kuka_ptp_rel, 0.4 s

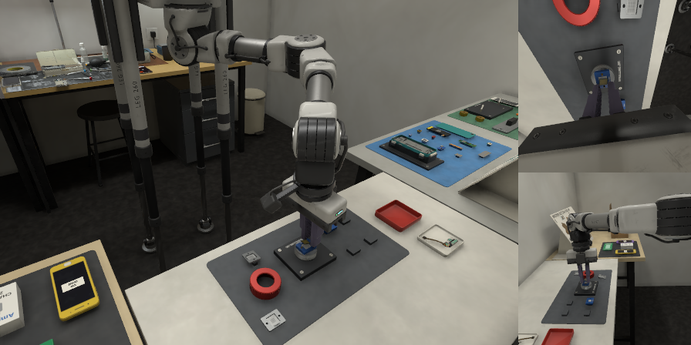R joints -33 94 99 74 89 90 40, 847 -8 51, -4 14 -99, -99 -16 1, 13. Torso joints 616. Camera 1180 -348 487, -71 46 -54, 52 85 4

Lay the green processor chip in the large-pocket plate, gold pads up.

PTP_REL {A1 7.99, A2 1.30, A3 5.23, A4 -7.22, A5 1.40, A6 7.94, A7 -7.84}
GRIP(12.0)
